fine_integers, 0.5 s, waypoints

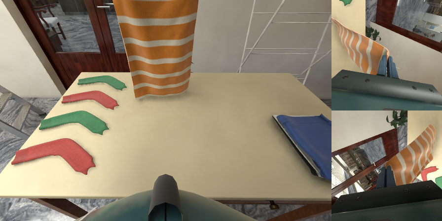R 662 -105 670, 78 22 -58, -60 0 -80, 3. L 658 155 674, 79 -21 -57, 59 0 81, 4. Base. Head 0 45. Camera 111 0 642, 71 0 -70, 0 -100 0
66169,-10468,67007,-16930,15078,-6219,265,65760,15494,67414,16779,15119,6424,401,0,0,0,-8,7797

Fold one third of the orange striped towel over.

62885,-10474,62687,-17326,15610,-5637,168,62621,15445,63015,17228,15603,5808,136,8,52,0,-8,7786
